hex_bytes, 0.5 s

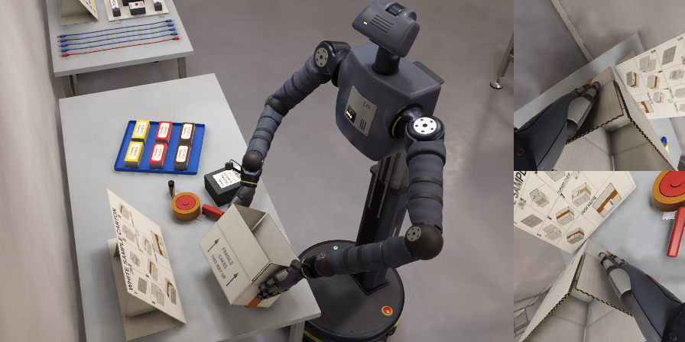R -14 1458 1177, 25 27 -93, -64 77 5, 30, tips 56 104 74, 27 144 96, 5 154 101, -17 145 97, -40 122 86. L 65 1458 1025, -61 26 75, 33 -77 54, 31, tips 55 -104 74, 27 -144 97, 5 -154 101, -18 -145 97, -40 -122 85. Base. Camera 1648, 1 71 70, 100 -2 0

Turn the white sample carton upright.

8698BA85A7FE6A9C33D828008008008008008007F77F38178008008008008008008707378198126B13E8D998008008007FC8188107F9823817800800800800800800800800800
